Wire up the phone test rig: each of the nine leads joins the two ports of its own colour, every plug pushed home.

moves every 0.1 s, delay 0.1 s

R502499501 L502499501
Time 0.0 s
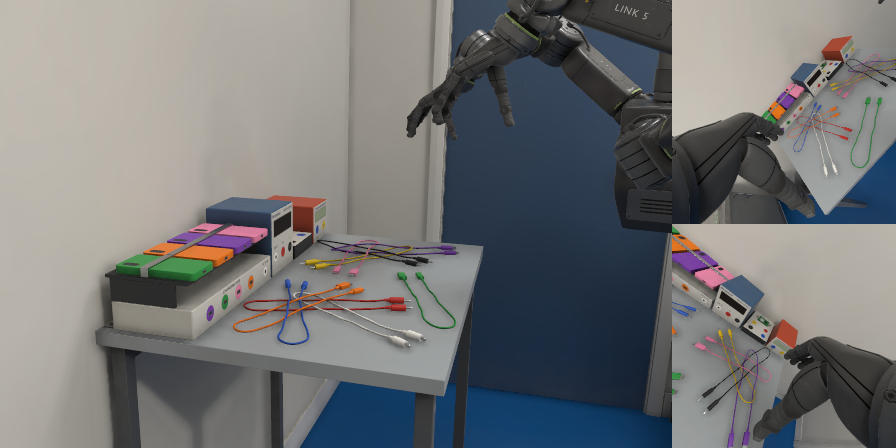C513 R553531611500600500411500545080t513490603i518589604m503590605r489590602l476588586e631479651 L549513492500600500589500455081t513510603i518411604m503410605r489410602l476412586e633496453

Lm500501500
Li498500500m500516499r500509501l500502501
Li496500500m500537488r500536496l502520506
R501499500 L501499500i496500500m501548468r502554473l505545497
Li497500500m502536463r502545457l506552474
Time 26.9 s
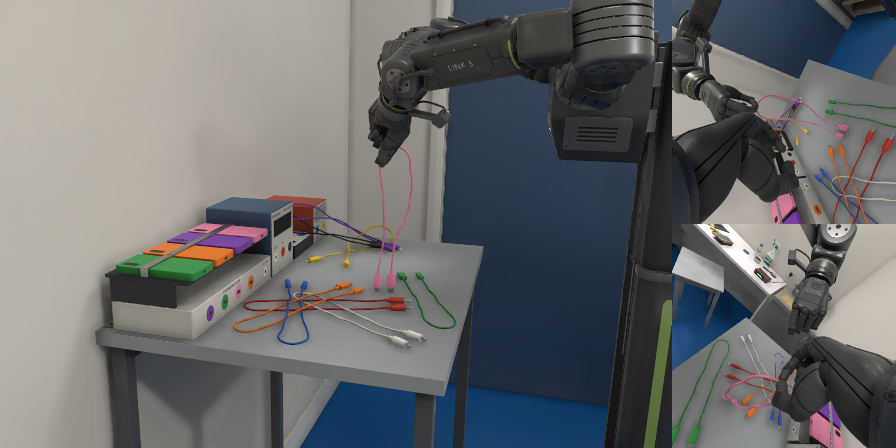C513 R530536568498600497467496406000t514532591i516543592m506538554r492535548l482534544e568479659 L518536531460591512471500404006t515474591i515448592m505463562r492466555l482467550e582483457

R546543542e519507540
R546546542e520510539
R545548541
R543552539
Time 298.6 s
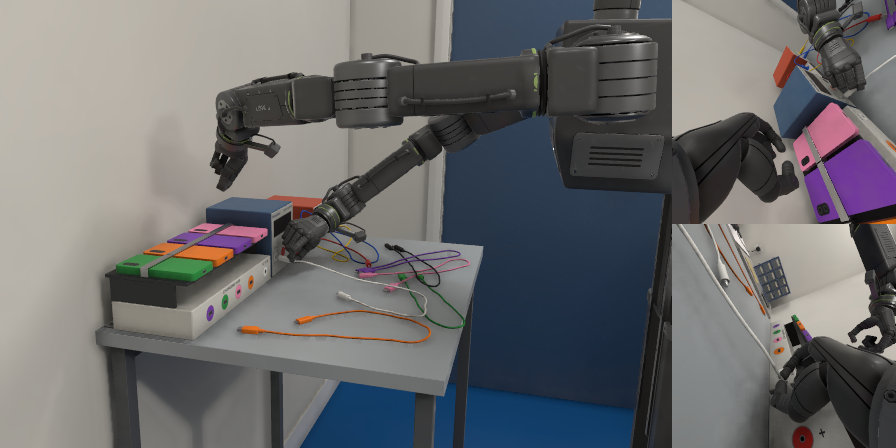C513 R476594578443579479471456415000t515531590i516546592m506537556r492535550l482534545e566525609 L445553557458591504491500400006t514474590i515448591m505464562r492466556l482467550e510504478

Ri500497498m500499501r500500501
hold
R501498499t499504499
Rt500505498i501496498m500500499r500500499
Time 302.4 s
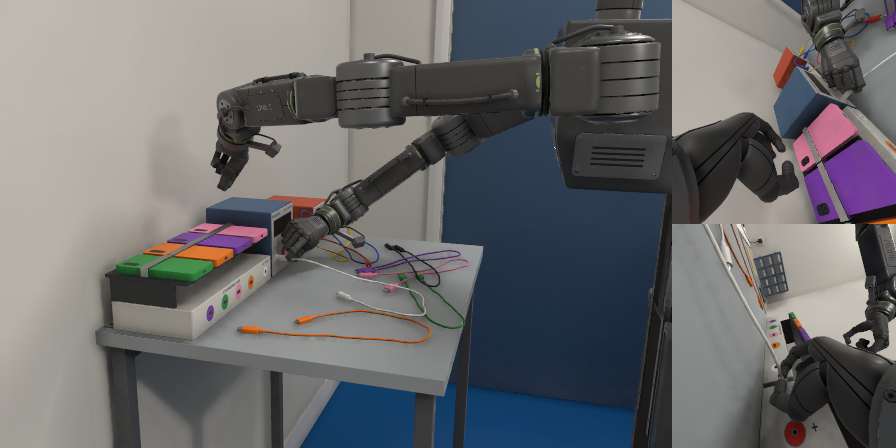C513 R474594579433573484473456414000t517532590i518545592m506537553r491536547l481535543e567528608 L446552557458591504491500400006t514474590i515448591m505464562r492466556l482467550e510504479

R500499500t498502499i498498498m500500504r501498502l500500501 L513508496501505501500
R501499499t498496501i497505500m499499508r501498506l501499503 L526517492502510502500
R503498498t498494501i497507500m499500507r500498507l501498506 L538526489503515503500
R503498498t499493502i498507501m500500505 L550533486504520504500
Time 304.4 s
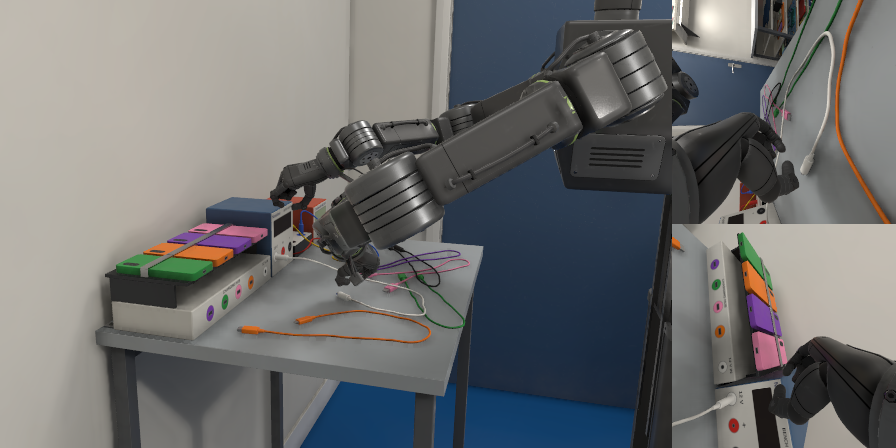C513 R472563573475587542404483479006t515526591i515554592m505537562r492534555l482532550e567527609 L506593543465579551420504440006t514474590i515448591m505464562r492466556l482467550e516533440

R476496481499534490500e448494445
R475503479497533490500e447473445
R476506481497533490500e447454444
R478506486497530492500e455453445
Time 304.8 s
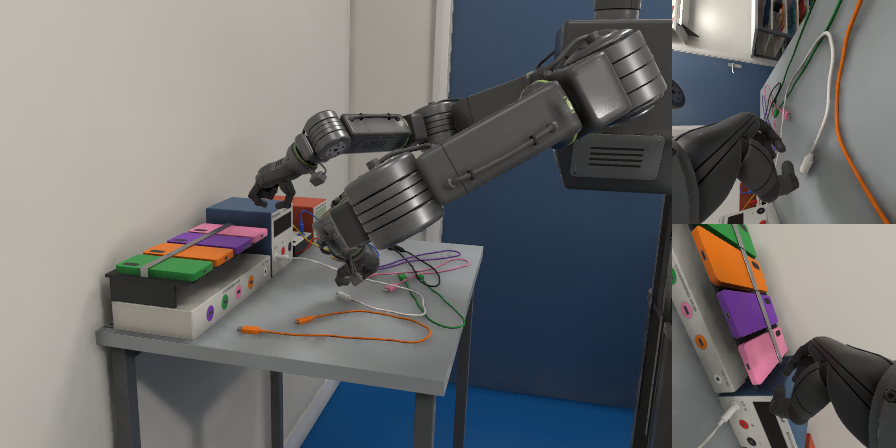C513 R466565567500590544401494512006t515526591i515554592m505537562r492534555l482532550e549521591 L506593543466579551420504440006t514474590i515448591m505464562r492466556l482467550e516533440

R481503491498526495500e467466447
R487501494498519497500e479480457
R492500495498513498500e488491468
Re493496481
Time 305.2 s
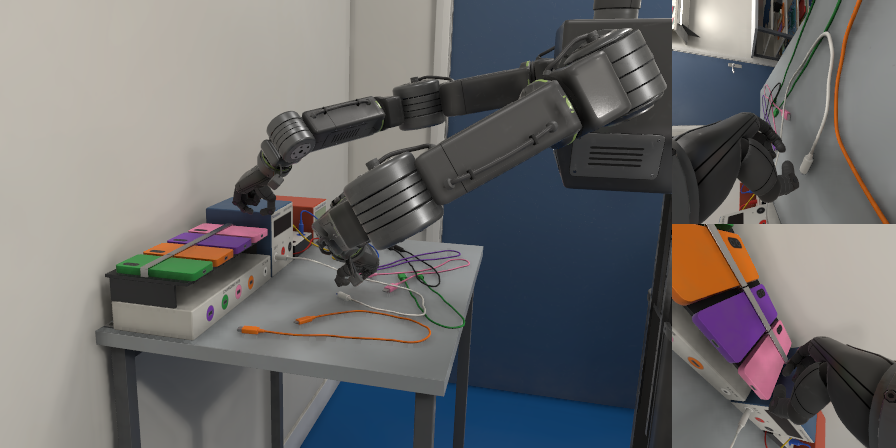C513 R460566564516591539408500538006t515526591i515554592m505537562r492534555l482532550e541512577 L506594543466579551420504440006t514474590i515448591m505464562r492466556l482467550e516533440

R500500499
hold
hold
hold
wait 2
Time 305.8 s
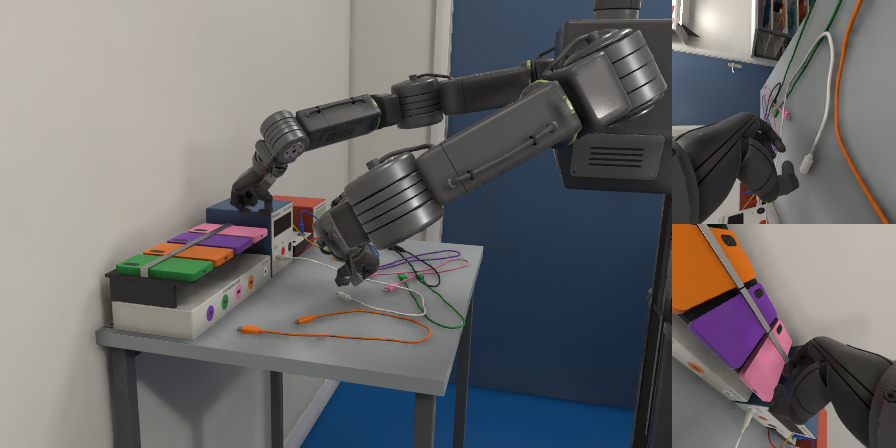C513 R460566563517591539408500539006t515526591i515554592m505537562r492534555l482532550e540511575 L506593543466579551420504440006t514474590i515448591m505464562r492466556l482467550e516533440

R501500502
hold
hold
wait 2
L501508498500499500500
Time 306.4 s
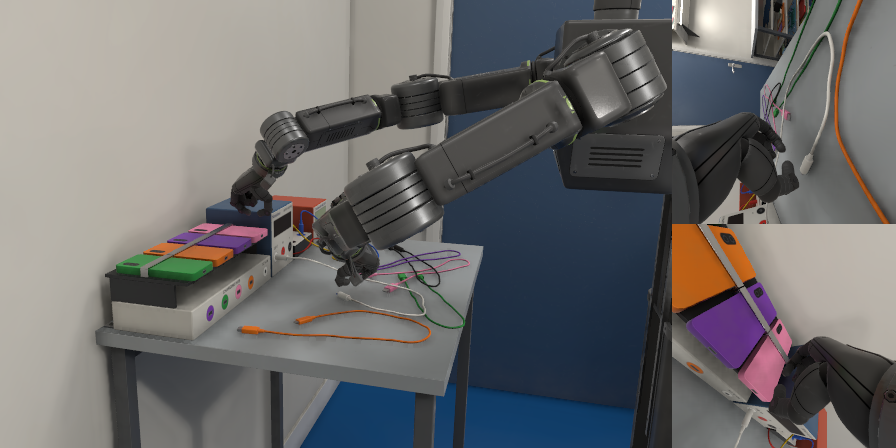C513 R460566564517591539408500539006t515526591i515554592m505537562r492534555l482532550e540512575 L506593543466579551420504440006t514474590i515448591m505464562r492466556l482467550e516533440

L500515497500498500500
L501521497
L501520498500498500500
L501517499e504508505
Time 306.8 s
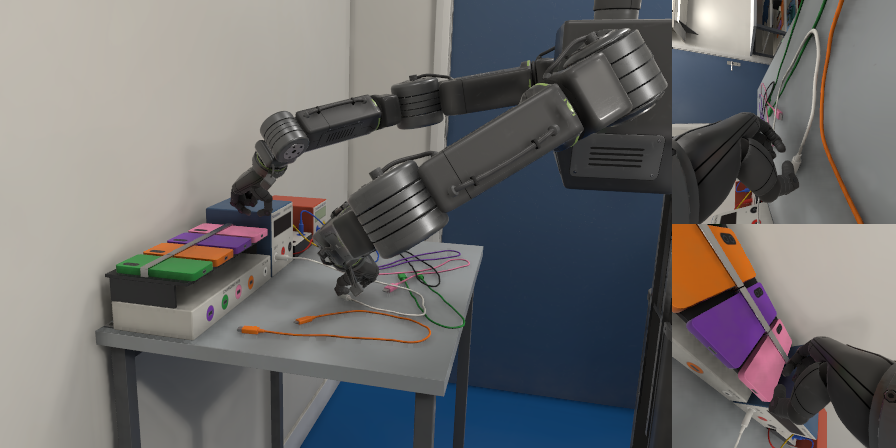C513 R460566564517591539408500539006t515526591i515554592m505537562r492534555l482532550e540512575 L506600542465579551421504439006t514474590i515448591m505464562r492466556l482467550e518536441

L501512500e502505505
L501507500e501503504
Le501503502
hold
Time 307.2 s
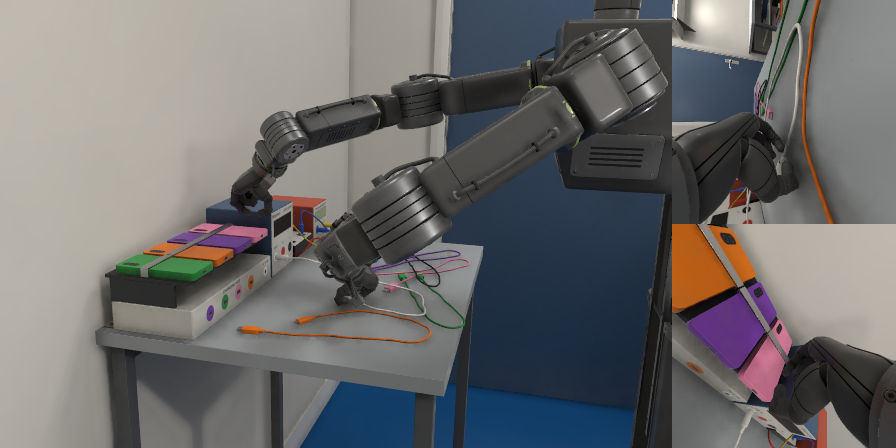C513 R460566564517591539408500539006t515526591i515554592m505537562r492534555l482532550e540512575 L506603542464579550421504438006t514474590i515448591m505464562r492466556l482467550e519537441

Lt501498501i500502501
Lt501495501i500504501
hold
Li501505500
Lt501498500i501505500
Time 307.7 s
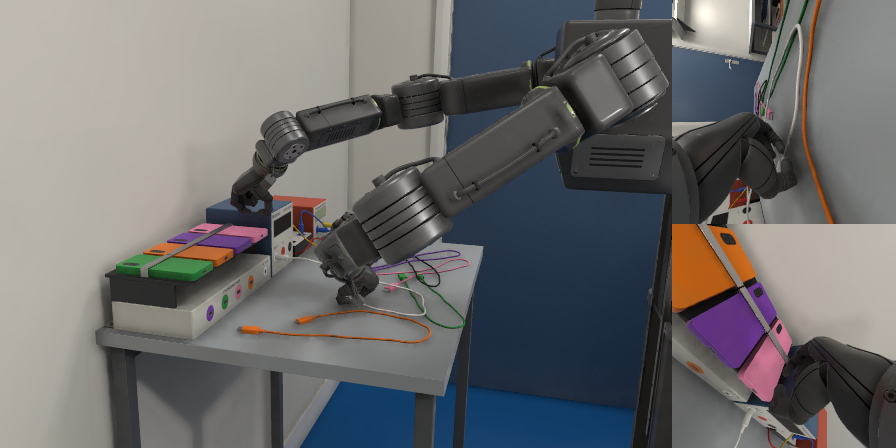C513 R460566564517591539408500539006t515526591i515554592m505537562r492534555l482532550e540512575 L506602542464579550421504438000t514470591i515450592m505464562r492466556l482467550e519537441

Lt501498500i501506500
Lt500497500
Lt500496500i500505500
Lt500499499i500503499r500500499l500500499
